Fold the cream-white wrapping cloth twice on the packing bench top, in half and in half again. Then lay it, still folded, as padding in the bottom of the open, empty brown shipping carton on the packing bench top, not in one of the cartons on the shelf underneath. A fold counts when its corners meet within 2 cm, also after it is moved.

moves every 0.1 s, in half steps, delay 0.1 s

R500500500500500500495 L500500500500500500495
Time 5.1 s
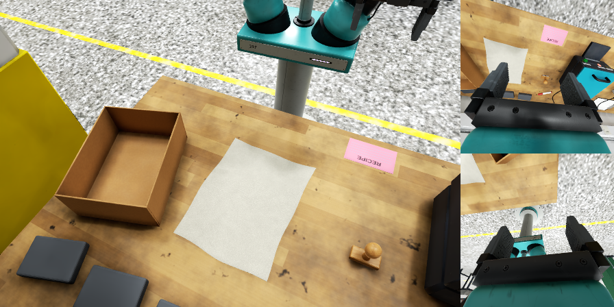C555 R441579419500600500408500539094 L567582375500600500592500460094

R512514493500510500500 L495512496500510500500
R529534481500526500490 L489532490500524500495
R540548473500534500500 L486548487500534500500
R544552473500536500494 L486550487500538500494
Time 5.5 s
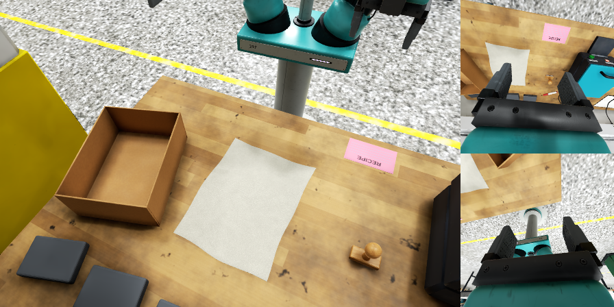C555 R445584417500600500414500551084 L566586373500600500586500450084

R544552473500538500500 L486550487500538500500
R544550473500538500495 L485548486500538500495
R544550473500536500500 L484548488500536500500
R544552470500536500495 L485548486500536500495
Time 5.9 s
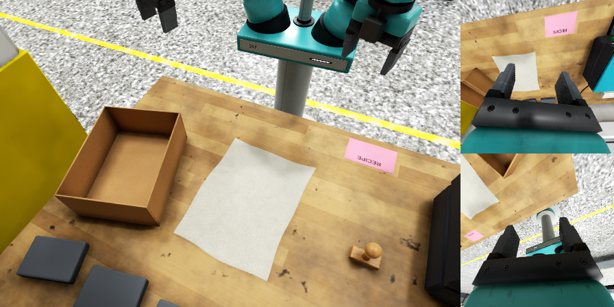C555 R455595411500600500431500573072 L563597370500600501569500427073

R543552472500538500500 L486548487499538502500
R544552473500538500494 L486550487500538500494
R544548473498536499500 L486548487498536499500
R544552470498536499495 L485550486500536500495
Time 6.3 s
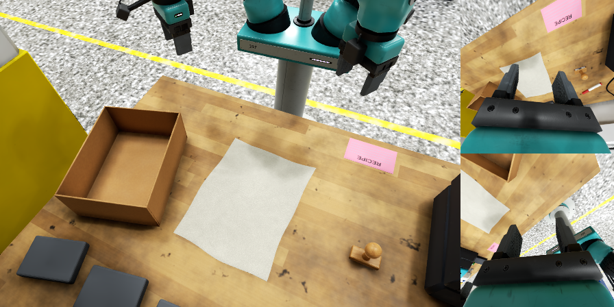C555 R464606405500600500454500589061 L560608367500600500546500411062

R543550472500538500500 L485548486500538500500
R544552473500538500495 L485548486500538500495
R544550473500538500500 L484550488499536502500
R543550472500536500495 L486548487499536502494
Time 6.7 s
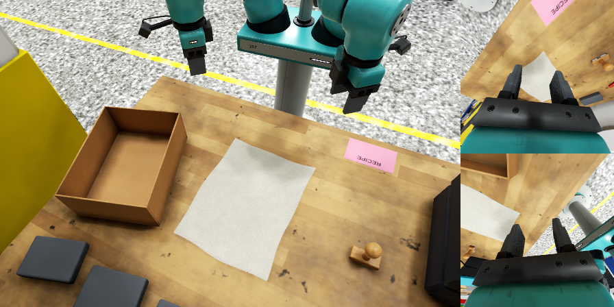C555 R474617399500600500481500598051 L556618364500600500519500402052

R543552472500536500500 L486550487500538500500
R544552473500536500494 L486548487500536500495
R544552473500538500500 L485550486500536500500
R544550473500538500495 L485548486498538499495
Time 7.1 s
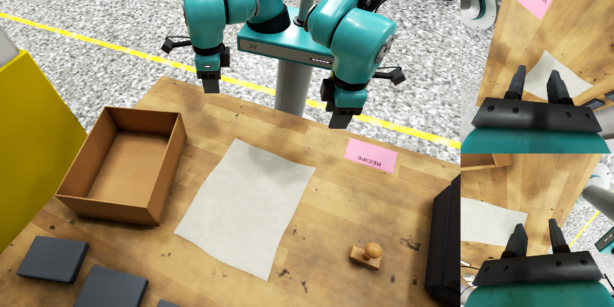C555 R483628393500600500509500600040 L553629361500600501491501400041

R543550472498538499500 L485548486498538499500
R544552473498536499497 L486548487500536500496
R539558470500534500500 L485554486500532500500
R531564468500528500500 L481562484499528502500
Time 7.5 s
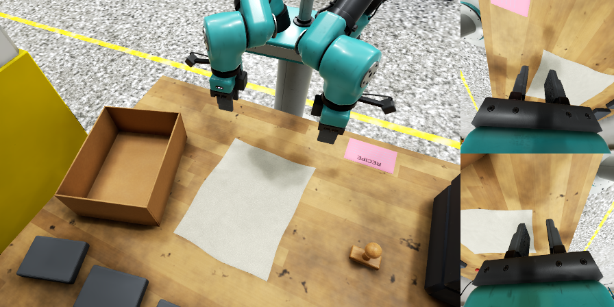C555 R493640387500600500536500593032 L550640358500600500464500407032

R518572467500518500500 L478572481500518500500
R507580468 L475582479500508500500
R499564475 L481566484
R498530490 L490528493
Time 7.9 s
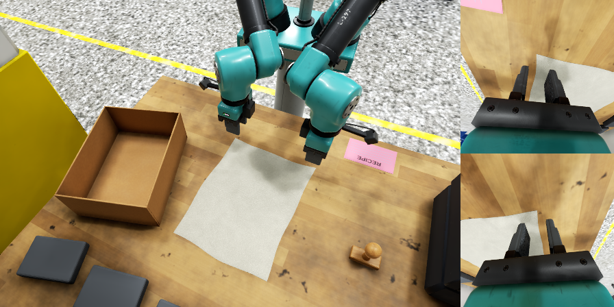C555 R496656380500600501546499589032 L545656354500600501453501412032

L498504499
hold
hold
R501512498 L500512500
R502534496 L499534497
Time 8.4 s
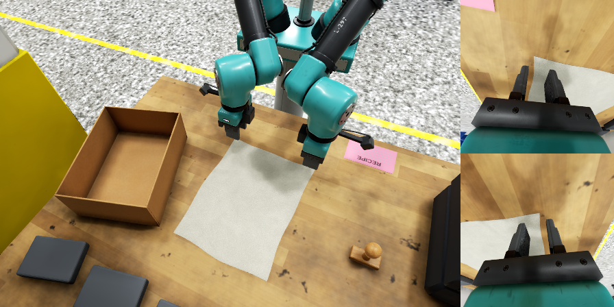C555 R496658379500600500546500589032 L545658354500600500454500411032

R502546496 L499544497
R501542498 L499540497
R500532500 L499534497
R500526500 L500528500
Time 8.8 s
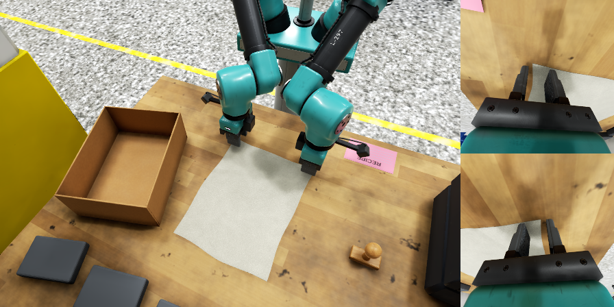C555 R496665378500600500546500589032 L545665353500600500454500411032

R500518500 L500518500
hold
hold
R499510502501500498492 L500506500501500498493
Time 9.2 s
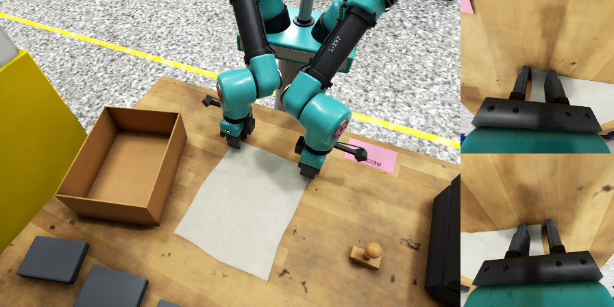C555 R496668378500600499546501589032 L545668353500600500454499411031

R499506502501500498468 L500504500501500498469
hold
L501504503
hold
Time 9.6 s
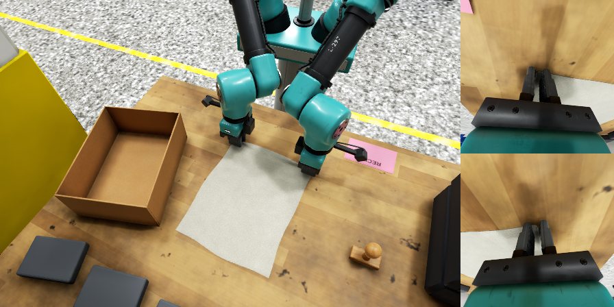C555 R496668378500600499546501589010 L545668353500600499454500411008

hold
R500504500
R500504500502500501500
hold
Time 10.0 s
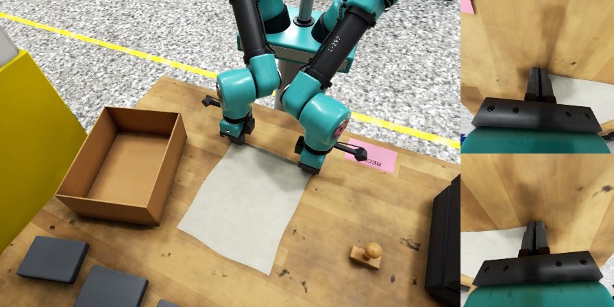C555 R496668378500600499546500589002 L545668353500600500454500411003

hold
R501476507 L501476507
R503444512 L505444513
R506418516 L505416518
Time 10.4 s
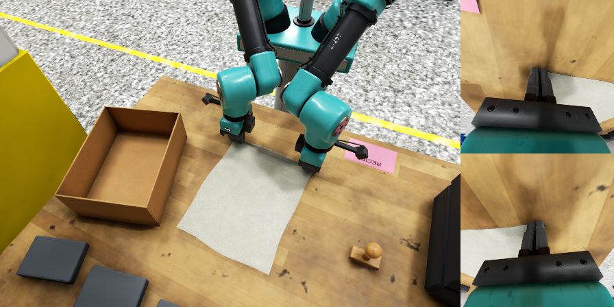C555 R497664379500600500546500589002 L545665354500600500454500411002

R505410518 L506410519
R507398521 L507398521
R506392523 L506392523
R508392524 L506392523
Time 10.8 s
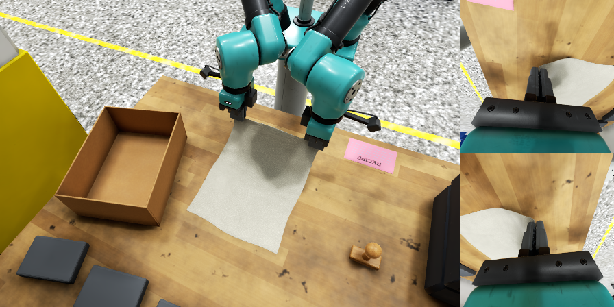C555 R498644383500600500546500589002 L546644359500600500454500411002

R506392523 L506392523
R506392523 L508392524502500501500
R508390524 L507392526
R508390524 L508390524
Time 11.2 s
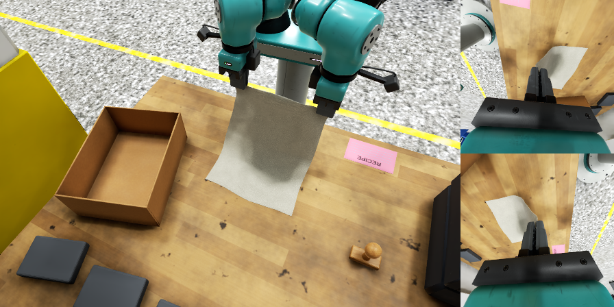C555 R499620389500600500546500589002 L548621364500600500454500411002

R506392523 L508392524
R506394523 L506392523
R505402518 L503402517
R487444485 L487444485
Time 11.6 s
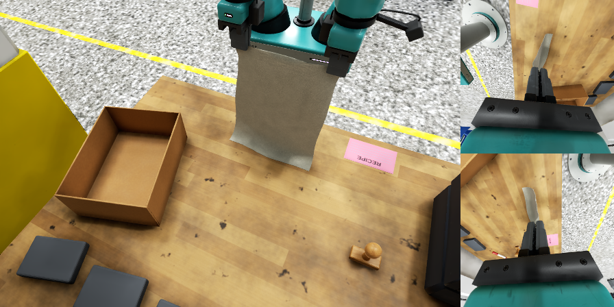C555 R501596394500600500546500589002 L549597369500600500454500411002

R470494448 L469494449
R459536424 L459536424
R457554419 L457554419
R456568416 L458568417
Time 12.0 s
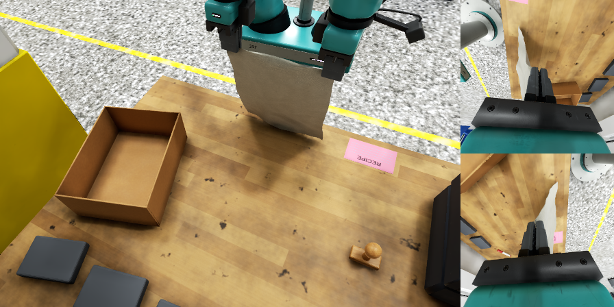C555 R495596383500600500546500589002 L543597358500600501454501411002

R457570419 L457568419497500501500
R458574422495500502500 L460574423494500504500
R460576427488500505500 L463578426491500505500
R463580431488500507500 L463580431488500505500
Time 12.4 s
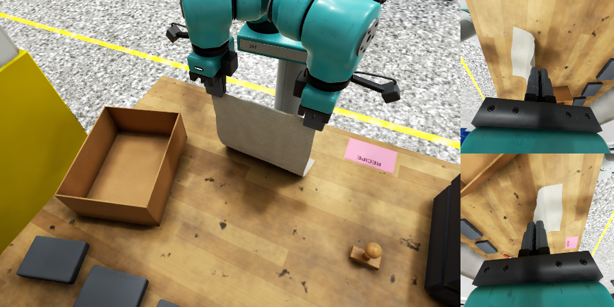C555 R486611365499600498546502589002 L534612341499600498454498411002

R464582431488500507500 L464584433486498506500
R468588438488500507500 L467586435486500506500
R478586454491502505500 L475586450491502505500
R506580501504504497500 L503580495504504497500
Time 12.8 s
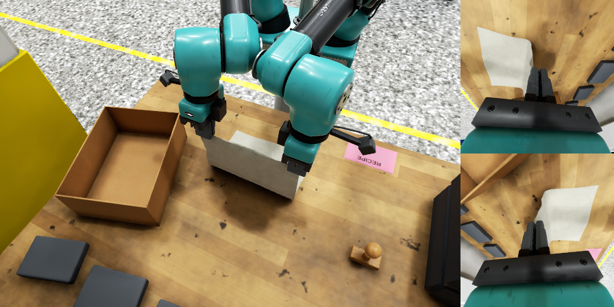C555 R479629352494599490546512588002 L527630327495599490454488412002

R535572551516504490500 L531572542516504490500
R547564572516504490500 L542564565516504490500
R542568569512504495500 L538568563512504495500
R536560562 L534560559
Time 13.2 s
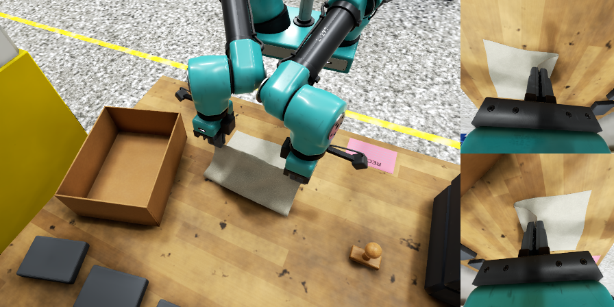C555 R485645361499600498549502587002 L532646335500600498451498413002

R529554554503502499500 L529556550
R518530531 L517532528
R506512510
L499500502
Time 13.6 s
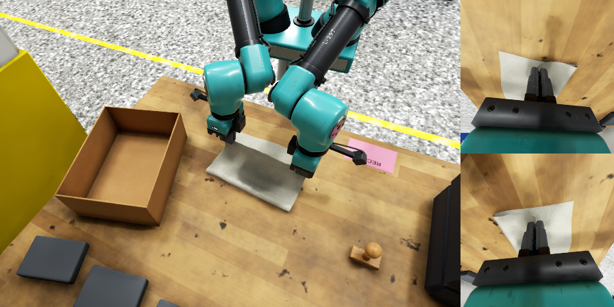C555 R490655370500600500550500587002 L538655343500600500450500413002

hold
hold
R508510515 L507510512500502500500
R518520531500502500500 L516522526500504500500
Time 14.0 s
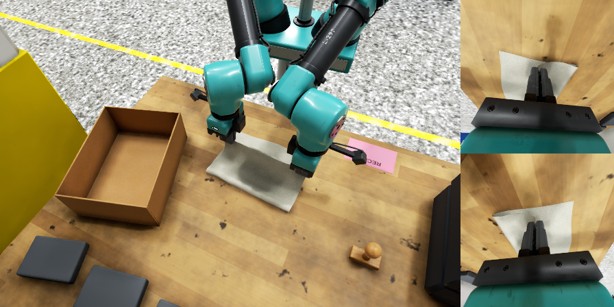C555 R490655371500600500550500587002 L537656344500600500450500413002

R522524537500504500500 L520526532500504500500
R522528537 L518526531
R520528536500502500500 L518528531501502498500
R519528534500502500500 L517528528502502501500
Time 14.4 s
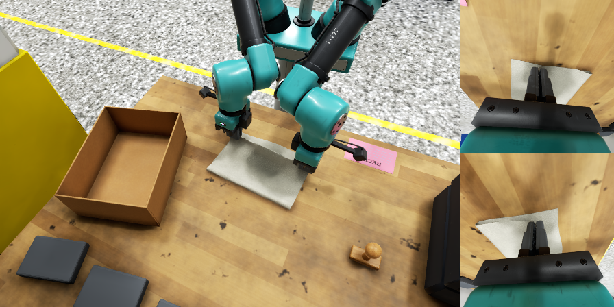C555 R495661379500600500552500586002 L541661351500600500448500414002

R516526526501502498500 L515526523502502501500
R512522517 L512524517
R506514510 L506514510
R503506504500500500524 L503504504498500499524
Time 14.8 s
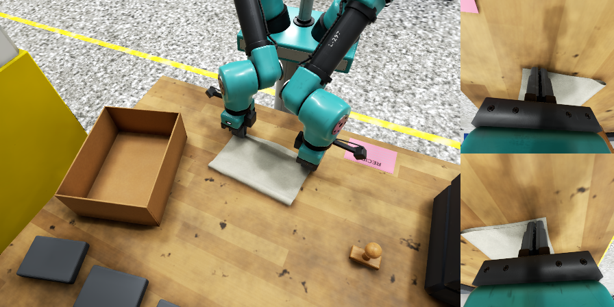C555 R498666384500600500553500585002 L544667355500600501447500415002

hold
L500500500500500500500
hold
hold
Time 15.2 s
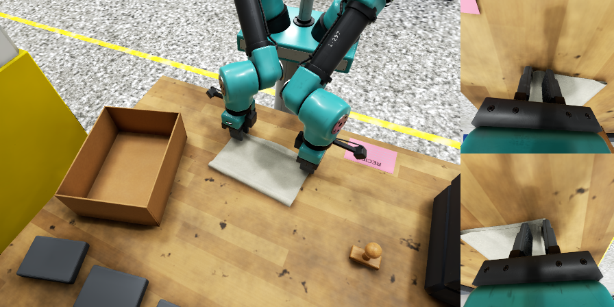C555 R498666384500600500553500585026 L544667355500600500447500415026

hold
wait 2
R499468502 L499472502
R498440508500496500503 L496446505500496500504
R495434520499476502500 L488446512500474500500
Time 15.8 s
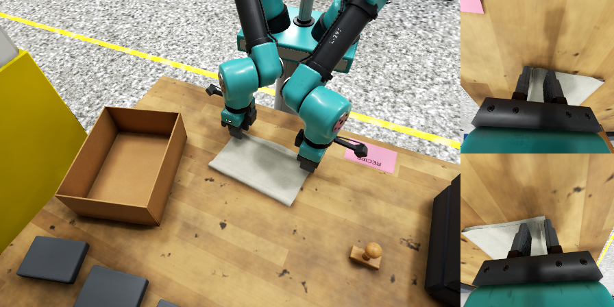C555 R498662384500600500552500585026 L544663356500600500448500415027

R491448531500454500507 L478466518500450500505
R487454540500442500500 L468480524500436500500
R483460545500436500505 L463490526502430501505
R482462547500434500500 L463494526502426501500
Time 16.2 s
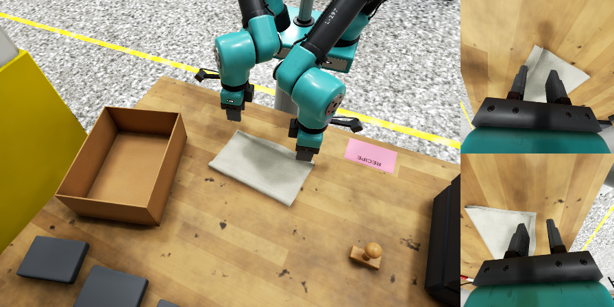C555 R496651392500600500520500598038 L539656360500600500484500401040

R483462548501434498504 L463494526500426500505
R484460546503434499500 L463494526500428500500
R483462545502434501505 L463494526500428500505
R483462548500434500500 L464494527500426500500
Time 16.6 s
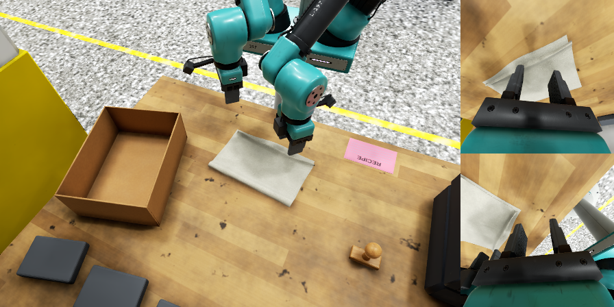C555 R492642402500600500470500596047 L531655365500600500537500407050

R483462548500434500504 L462492528500426500505
R483460548500432500500 L463492526502426501500
R483462548501432498504 L466494524502432501500
R483462548503434499500 L480496515500458500500
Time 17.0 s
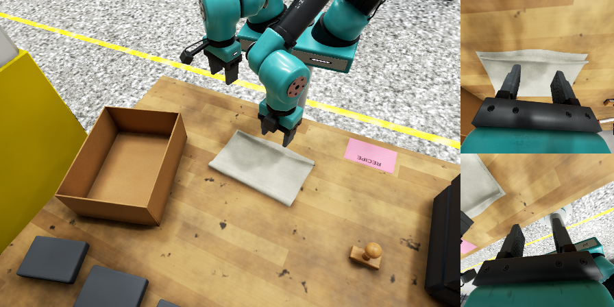C555 R488634412500600499428500569055 L523653371500600500580500441056

R485464544502438501500
R491476527500460500500 L500500500500498500500
hold
hold
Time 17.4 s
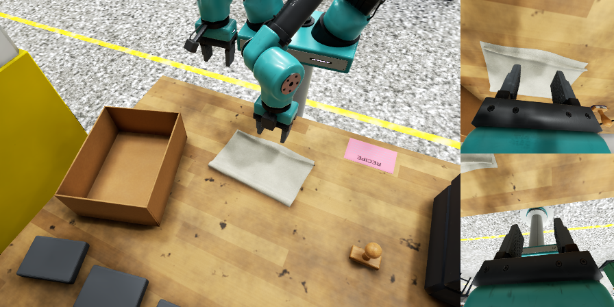C555 R486628419500600500408500539056 L521653372500600500587500451056

hold
L486512478500502500517
L471526455500502500534
L465538445500502500500
